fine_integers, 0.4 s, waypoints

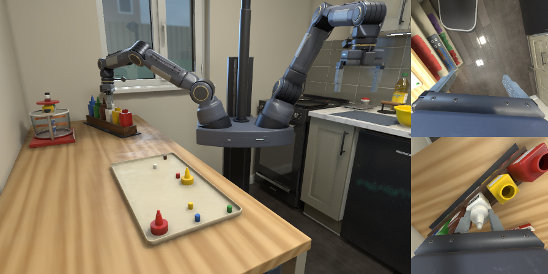R -161 -733 148, 0 0 -100, 98 18 0, 40. L 430 308 305, 0 0 -100, 0 100 0, 110. Base. Camera 1267 -188 395, -96 0 -29, 0 100 0
-16141,-73321,14821,-20138,-24087,39,3992,43010,30824,30540,1,-31402,-11,11000,0,0,0

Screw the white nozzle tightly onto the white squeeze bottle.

-16089,-73390,14524,-28444,-13323,11,3097,43013,30793,30551,0,-31404,2,11000,-15,-11,-1
